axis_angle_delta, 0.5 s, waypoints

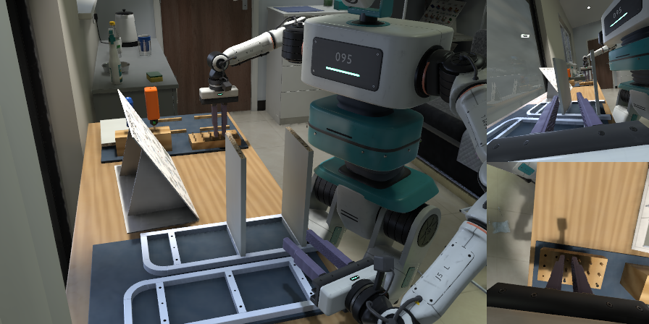R 96 -562 62, -1 0 -100, 91 -42 -1, 18. L 448 172 147, -17 -99 4, -99 17 0, 45. Base. Camera 1010 672 675, -58 -70 -43, -77 64 0

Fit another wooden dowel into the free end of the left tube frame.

right position: 0.0 0.0 -0.6; gripper: 0.0
left position: 0.0 0.0 -0.2
base: 0.0 0.0 0.0
